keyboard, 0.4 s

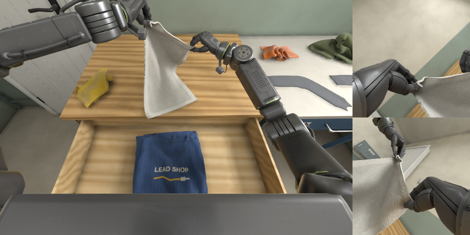R 62 318 550, -70 54 47, -45 -84 29, 0, tips 14 31 106, 19 42 105, 2 38 106, -11 38 102, -24 39 92. L -94 203 507, 20 74 64, -23 67 -71, 2, tips 14 -29 106, 18 -45 106, 3 -44 106, -11 -39 103, -23 -40 92. Base. Head 0 57. Camera 637, 0 84 54, 100 0 0

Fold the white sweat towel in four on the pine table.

R> d16 r44 s27 k7 e9 l9 L> r9 s10 e2 x2
